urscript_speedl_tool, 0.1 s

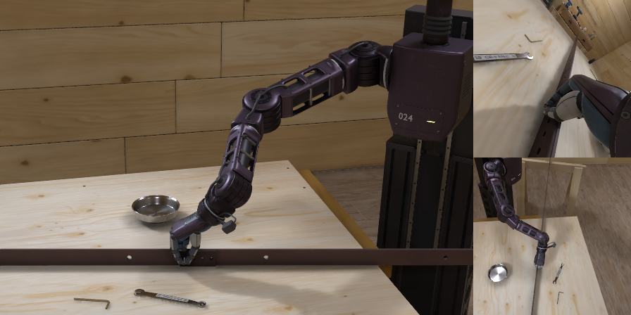R -99 862 1506, -6 99 8, -100 -5 -4, 0, tips 13 32 105, 14 47 105, 5 37 60, -8 34 53, -18 33 48. Camera 886, 1 38 93, 100 -2 0

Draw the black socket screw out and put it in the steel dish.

speedl(in_tool([0.024, 0.000, -0.002, 0.00, 0.00, 0.00]), a=5)
rq_move(255)
set_thumb([0.000, 0.000, 0.000])
set_index([0.000, 0.000, 0.000])
set_middle([0.000, 0.000, 0.000])
set_ring([0.000, 0.000, 0.000])
set_little([0.000, 0.000, 0.000])
